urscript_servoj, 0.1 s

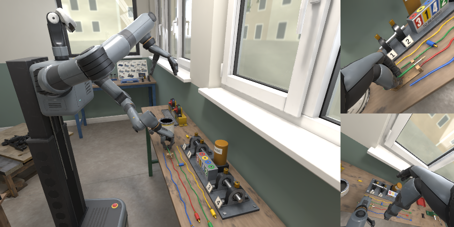R joints 95 55 -55 96 -105 94 -121, 542 -31 479, 0 0 -100, 100 0 0, 96, tips 17 -13 122, 29 106 123, 6 107 125, -18 107 121. L joints 36 21 -66 89 4 -78 83, 556 -8 31, -1 1 -100, -99 -17 1, 2, tips 17 -36 124, 24 -55 125, 6 -54 125, -13 -42 59. Torso joints 722. Base. Camera 543 -993 651, 3 93 -38, 100 -4 -1
servoj([1.6615, 0.9622, -0.9610, 1.6769, -1.8413, 1.6462, -2.1110]) # right
rq_move(0) # right
set_thumb([0.017, -0.013, 0.122]) # right
set_index([0.029, 0.106, 0.123]) # right
set_middle([0.006, 0.107, 0.125]) # right
set_ring([-0.018, 0.107, 0.121]) # right
servoj([0.6255, 0.3581, -1.1568, 1.5480, 0.0775, -1.3695, 1.4527]) # left
rq_move(251) # left
set_thumb([0.017, -0.036, 0.124]) # left
set_index([0.024, -0.055, 0.125]) # left
set_middle([0.006, -0.054, 0.125]) # left
set_ring([-0.013, -0.042, 0.059]) # left
set_torso([0.722])
set_base([0.000, 0.000, 0.0000])

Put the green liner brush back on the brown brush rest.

rq_move(255) # left
set_thumb([0.018, -0.039, 0.123]) # left
set_index([0.024, -0.053, 0.124]) # left
set_middle([0.006, -0.052, 0.124]) # left
set_base([0.000, 0.000, -0.0002])
